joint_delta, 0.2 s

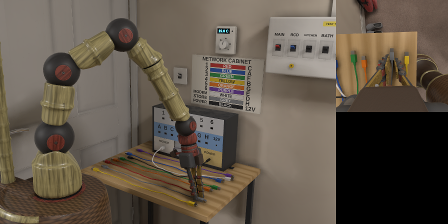R joints 38 10 41 100 -24 25 77, 404 -353 23, -1 -20 -98, -100 7 0, 13. Torso joints 173. Camera -710 -880 678, 83 49 -25, 51 -86 1

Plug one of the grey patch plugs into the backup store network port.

R500509478514499498501487
